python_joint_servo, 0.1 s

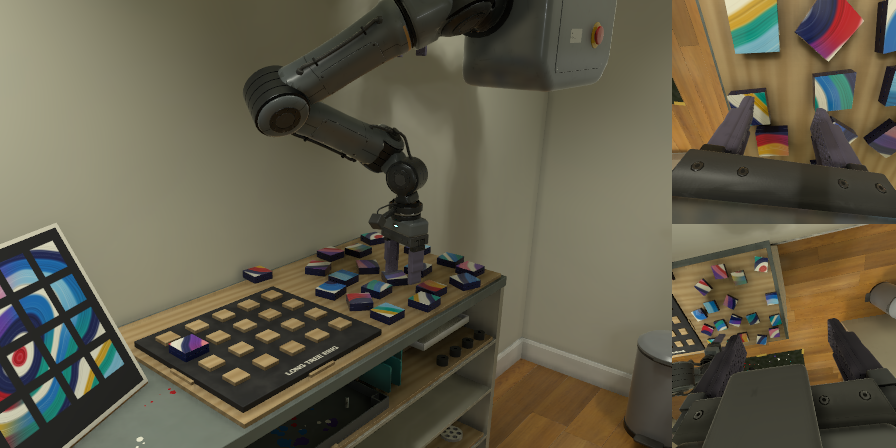R joints 138 33 -116 119 -73 35 172, 407 -157 508, 0 0 -100, 0 -100 0, 94. L joints 53 42 -115 126 -60 -51 61, 163 179 76, 0 0 -100, 97 -25 0, 64. Torso joints 737. Base. Camera -545 1195 577, 63 -71 -31, -75 -66 1
right.servo_j([2.406, 0.576, -2.032, 2.075, -1.269, 0.613, 3.001])
right.gripper.move(0.094)
left.servo_j([0.931, 0.740, -2.015, 2.197, -1.050, -0.882, 1.070])
left.gripper.move(0.064)
torso.move(0.737)
base.move(0.000, 0.000, 0.000)

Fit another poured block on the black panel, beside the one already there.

right.servo_j([2.406, 0.577, -2.031, 2.075, -1.268, 0.613, 3.002])
left.servo_j([0.865, 0.545, -1.969, 2.142, -1.218, -0.916, 1.452])
